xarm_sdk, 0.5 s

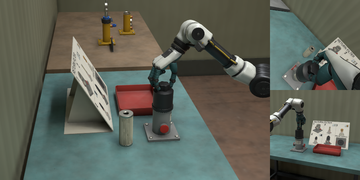R 593 -308 209, 0 -2 -100, 93 38 -1, 38, tips 15 20 125, 24 72 125, 7 73 125, -10 43 56, -22 42 51. Base. Camera 665 947 783, 2 -90 -43, -100 -4 2
arm.set_servo_cartesian([592.5, -307.9, 208.6, -179.5, 0.8, 112.2])
arm.set_gripper_position(333)
arm.move_thumb(15.4, 19.6, 124.6)
arm.move_index(24.5, 71.6, 125.4)
arm.move_middle(6.6, 72.8, 125.2)
arm.move_ring(-10.0, 42.9, 56.1)
arm.move_little(-21.9, 41.9, 50.8)
base.move(0.0, 0.0, 0.0)

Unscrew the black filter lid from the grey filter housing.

arm.set_servo_cartesian([593.5, -308.2, 208.7, -179.8, -0.3, 167.3])
arm.set_gripper_position(198)
arm.move_thumb(16.5, 47.8, 116.6)
arm.move_index(22.7, 58.5, 122.5)
arm.move_middle(5.8, 59.4, 120.5)
arm.move_ring(-10.1, 43.2, 55.9)
arm.move_little(-21.6, 41.9, 50.7)
base.move(0.0, 0.1, 0.0)
